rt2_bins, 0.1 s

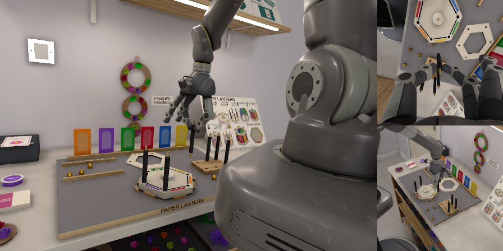R 460 -207 196, 5 -1 -100, 100 -2 5, 9, tips 0 -18 175, 30 98 175, 0 14 177, -30 95 176. Base. Camera 38 386 351, 58 -78 -21, -78 -61 10

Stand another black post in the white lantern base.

0 136 143 127 128 128 128 255 128 128 128 128 126 129 128 128 128 128 128 128 128 128 128
